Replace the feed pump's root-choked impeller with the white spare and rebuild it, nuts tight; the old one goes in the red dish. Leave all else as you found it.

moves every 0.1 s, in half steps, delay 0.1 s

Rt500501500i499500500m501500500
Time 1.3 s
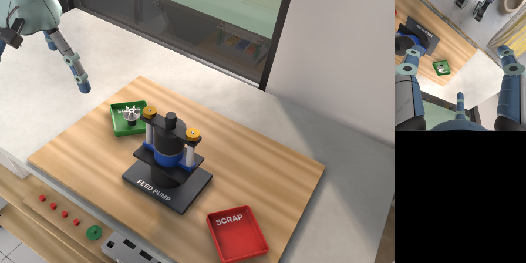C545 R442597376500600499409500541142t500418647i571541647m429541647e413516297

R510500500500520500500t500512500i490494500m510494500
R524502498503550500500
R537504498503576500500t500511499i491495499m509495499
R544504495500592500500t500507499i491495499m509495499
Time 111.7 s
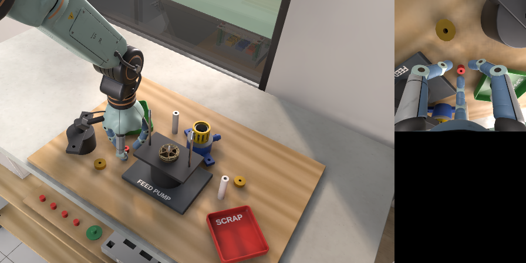C545 R470666397501600500504500600040t500472646i525514646m477514646e438541344

Rm498500501
R500496500
R500480500
R500460500
R500428500
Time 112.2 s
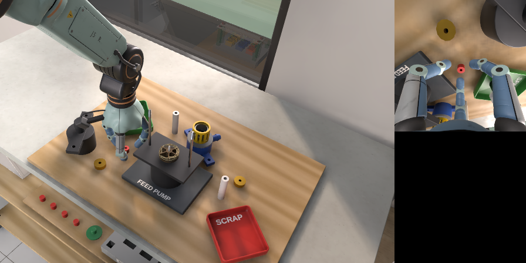C545 R470662397501600500504500600042t500471646i525514646m475514647e437539342

R500400500
R498386499
R501386498
R508394493499496502500
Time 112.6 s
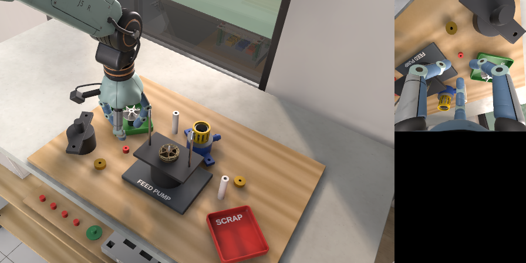C545 R470641397501600500504500600041t500471646i525514646m475514647e432530332

R516404489499490502500
R527422480500480500500
R542440471500470500500
R556460462500466500500
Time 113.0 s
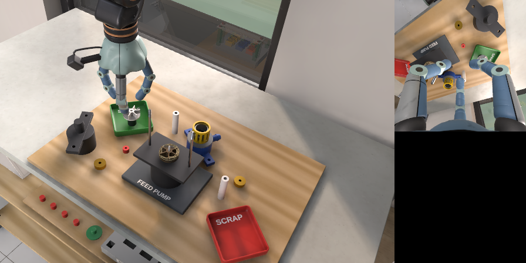C545 R474622393500600500492500600041t500471646i525514646m475514647e430526325

R568478456498464499500
R577490448498460499500
R577502448498462499500
R557510460498470499500
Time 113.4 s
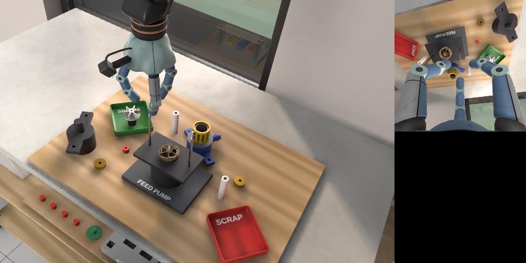C545 R489617383500600500465500594041t500471646i525514646m475514647e434526323

R534514478498480499500
R513510492
R502504497500498500500
hold
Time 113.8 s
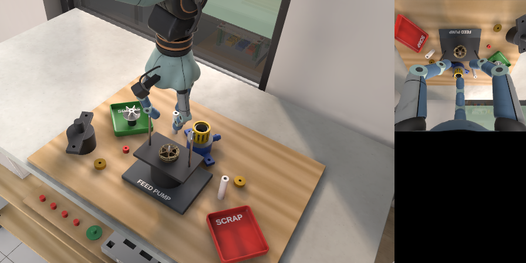C545 R496619379500600500453500588041t500471646i525514646m475514647e436527323

R500500500
R502502501
R500518500
R500538500
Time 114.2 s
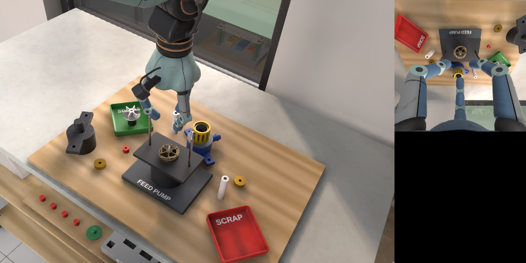C545 R496622378500600500453500588041t500471646i525514646m475514647e436527324

R500566503
R500588503
R502586501
R500570500
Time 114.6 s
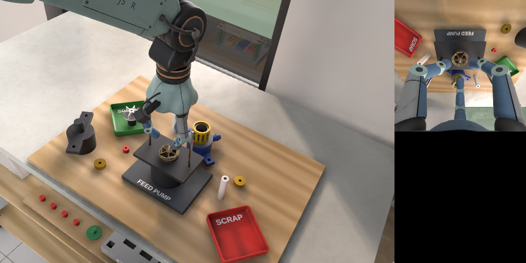C545 R496638379500600500453500588041t500471646i525514646m475514647e441531328

R498546499
R500528500
R500514500
hold
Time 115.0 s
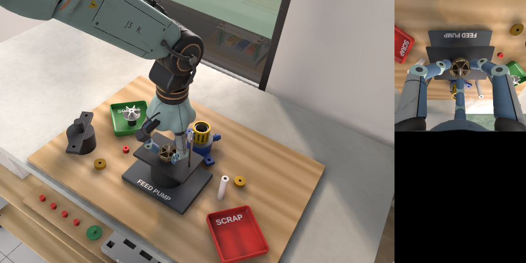C545 R496645379500600500453500588041t500471646i525514646m475514647e443533330

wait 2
Rt500511501i491495501m511494500
hold
Rt500512500i490494500m512493499
Rt500504499m503498499
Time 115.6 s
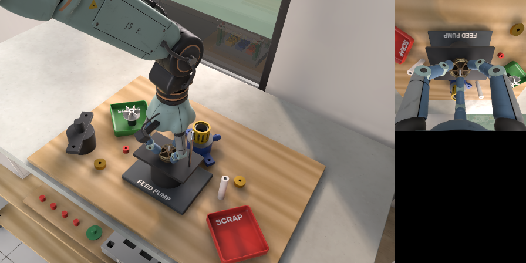C545 R496645379500600500453500588024t500480647i518510647m483510647e443533330

Rt500505498i494497497m506497497
Rt500508496i491495495m509495495
R500492500i491495495m510494495
R500478500t500507497
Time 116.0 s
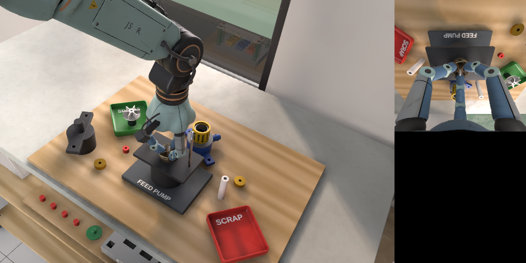C545 R496645379500600500453500588014t500485646i513507645m487508646e443533330

R500452500
R501422498
R500398497
R500384497t500507497i492496496m509494496
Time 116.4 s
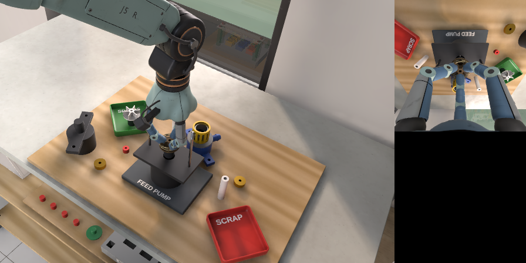C545 R496632379500600500453500588013t500485646i513507645m488507645e438529325

R505388494
R515406486
R529434474
R543464460
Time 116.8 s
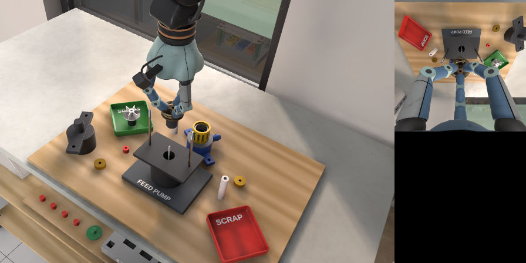C545 R498609376500600500453500588013t500486646i513507645m488507646e435525321

R557494448
R568522439
R577540430
R581550426
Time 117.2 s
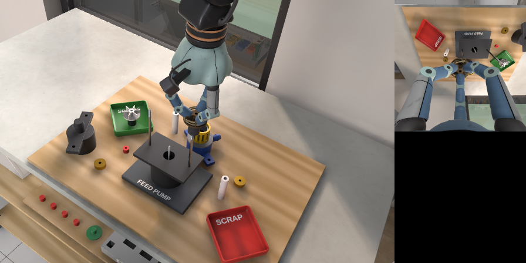C545 R511610364499600500453499588013t500486646i513507645m488507646e441527319

R578556426
R571562436
R558572446
R546582459
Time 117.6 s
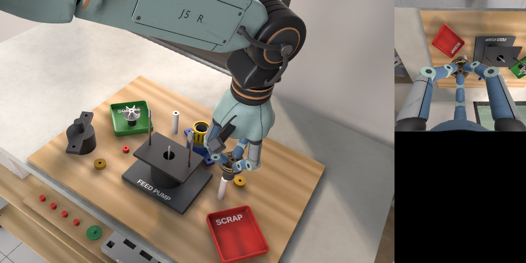C545 R528623349499600501453499588013t500486646i513507645m488507646e453533318

R532594471
R519602484
R509598492
R502586497500500497500
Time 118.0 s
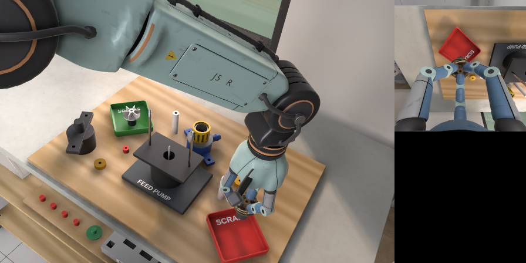C545 R534644344499600500453499588013t500486646i513507645m488507646e463540320

R500566500m510494495
R499542502
R500522500
R500508500
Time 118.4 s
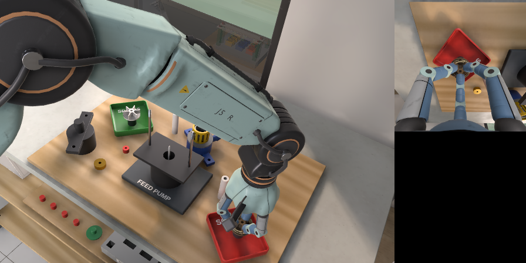C545 R534656343500600500453500588013t500486646i513507645m488507646e466544322

hold
hold
Rt500506498i494497498m507495496
Rt500502499i498499499m502498499
Rt500499500i501501500m499501500
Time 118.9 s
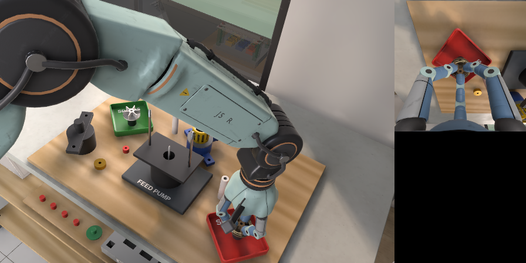C545 R534657343500600500453500589013t500486646i513507645m489507646e466544322

R500502500t500497500i503502500m497502500
Rt500495500i504503500m496502500
Rt500486500i512507500m487507500
Rt500485500i513508501m485508500
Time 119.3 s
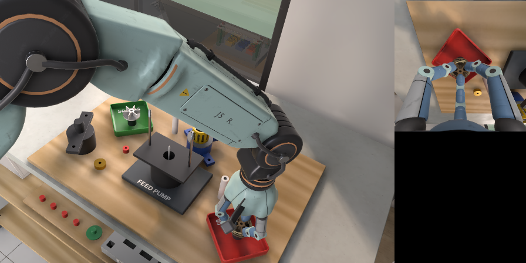C545 R534657343500600500453500589024t500479646i518510645m484510646e466544322

Rt500487500i508505501m490505500
Rt500497501i502502501m497502501
Rt500502501
hold
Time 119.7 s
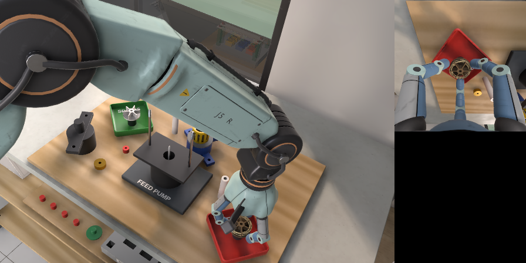C545 R534657343500600500453500589044t500469647i526515646m474515647e466544322

Rt500502500
R500496500
R500478500500502500500
R500454500
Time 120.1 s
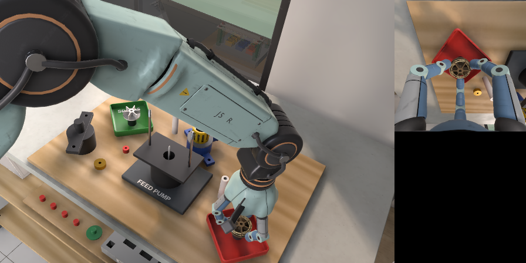C545 R534655343500600500454500589042t500471647i525515647m475515647e465543321

R500422500500504500500
R499394502
R492386507500504500500
R486392515499504502500
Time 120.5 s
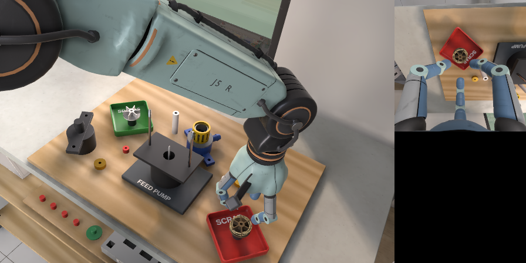C545 R533631344501600500457500590042t500471647i525515647m475515647e458536318

R476416529499504502500
R465438544500504500500
R452456557500504500500
R444474568
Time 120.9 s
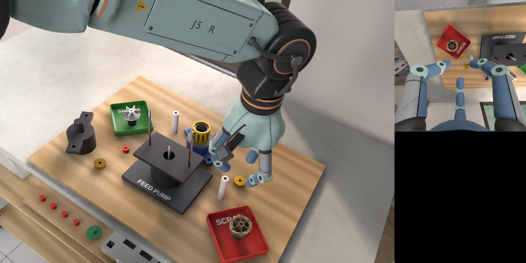C545 R526619353501600500459501591042t500471647i525515647m475515647e450531319

R433488582500504503500
R425494594502506501500
R421498596502506501500
R421498596502504501500
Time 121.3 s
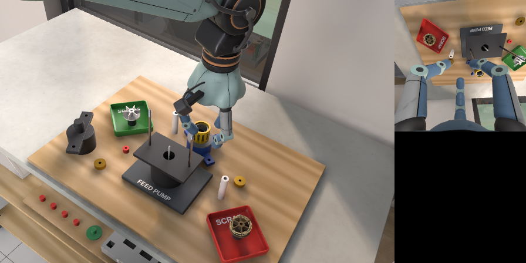C545 R510617372501600500463501593042t500471647i525515647m475515647e442530324

R419498597502504501500
R419498597502504501500
R419498597502504501500
R421498596502506501500
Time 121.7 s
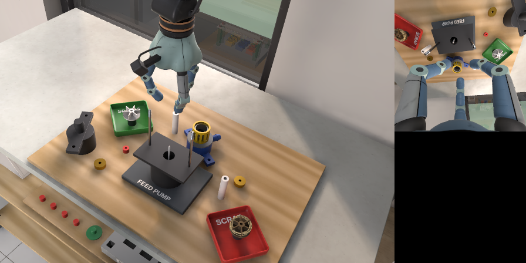C545 R490616396501600500466500594042t500471647i525515647m475515647e438531330

R423502592
R429506587502504501500
R438518576502504501500
R448534563502504501500
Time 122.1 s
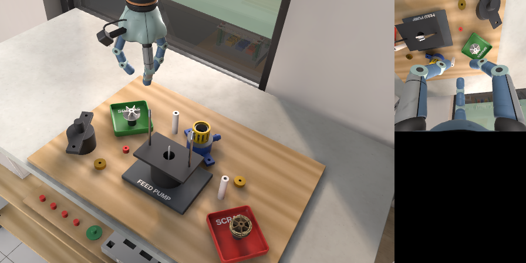C545 R477618413501600500469501595042t500471647i525515647m475515647e435535339

R461556548502504501500
R472576534
R484592521502504501500
R494596508
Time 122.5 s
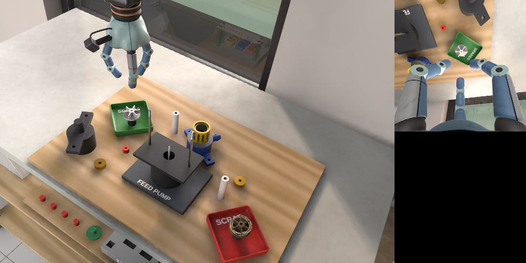C545 R470634421500600500472500596042t500471647i525515647m475515647e435542347

R499576502500502500500
R500550500500502500500
R500524500
hold
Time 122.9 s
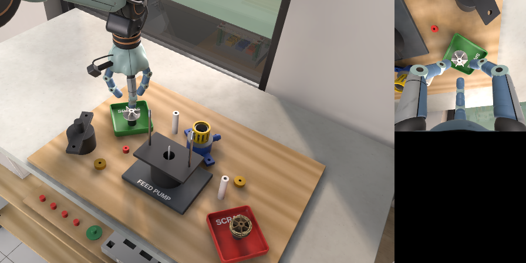C545 R470646421500600500473500596042t500471647i525515647m475515647e437546350

hold
hold
R500512500
R502526501
R503538500
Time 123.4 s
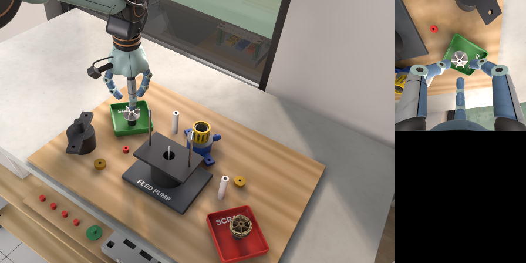C545 R470648421500600500473500596042t500471647i525515647m475515647e437546351

R502544497500498500500
R501534498
R500520500
R500510500
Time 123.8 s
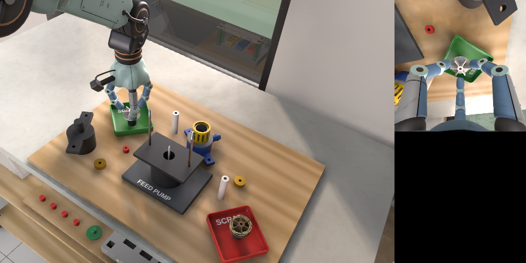C545 R470656421500600500472500596042t500471647i525515647m475515647e438549353

R500504500
hold
hold
Rt500512500i490494500m511493500
hold
